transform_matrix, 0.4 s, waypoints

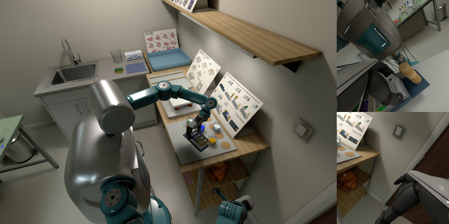R 495 -292 1026, -1 28 -96, 100 2 0, 71, tips 15 -12 123, 16 105 124, 6 43 74. L 469 136 1035, 0 1 -100, 93 36 0, 50, tips 13 -15 124, 21 -79 125, 4 -80 125. Base. Camera 183 -503 1832, 16 73 -66, 96 -26 -6
right matrix: -0.024 1.000 -0.005 0.495 0.961 0.024 0.276 -0.292 0.276 0.002 -0.961 1.026; gripper: 0.071; thumb: 0.015 -0.012 0.123; index: 0.016 0.105 0.124; middle: 0.006 0.043 0.074
left matrix: -0.356 0.934 -0.005 0.469 0.934 0.356 0.006 0.136 0.008 -0.002 -1.000 1.035; gripper: 0.050; thumb: 0.013 -0.015 0.124; index: 0.021 -0.079 0.125; middle: 0.004 -0.080 0.125
base: 0.000 0.000 0.000

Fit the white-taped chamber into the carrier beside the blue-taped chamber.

right matrix: -0.024 1.000 -0.005 0.495 0.961 0.024 0.276 -0.293 0.276 0.002 -0.961 1.027
left matrix: -0.358 0.934 -0.003 0.469 0.934 0.358 0.007 0.136 0.008 -0.001 -1.000 1.010; gripper: 0.035; thumb: 0.016 -0.049 0.115; index: 0.020 -0.060 0.122; middle: 0.004 -0.067 0.122
